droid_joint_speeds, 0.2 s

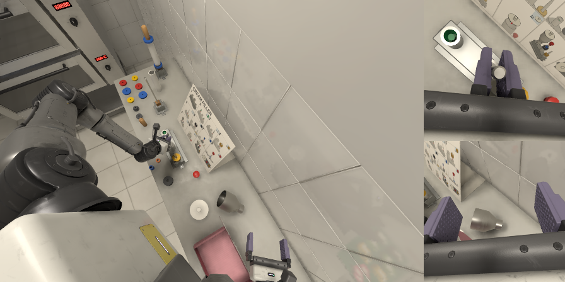R joints -46 -6 6 140 59 -49 115, 250 -155 394, 77 54 -35, 57 -82 0, 94. L joints 17 67 -94 103 -36 -58 -46, 269 440 183, 68 23 -69, 32 -95 0, 11. Torso joints 677. Base. Head 45 69. Camera 200 39 1010, 26 26 -93, 71 -71 0

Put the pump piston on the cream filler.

[0.00, 0.00, 0.00, 0.00, 0.00, 0.00, 0.00, 0.00, -0.06, -0.20, 0.01, -0.33, -0.09, 0.08, 0.13, 1.00, 0.000, 0.000, 0.000, 0.00, 0.00, 0.00]
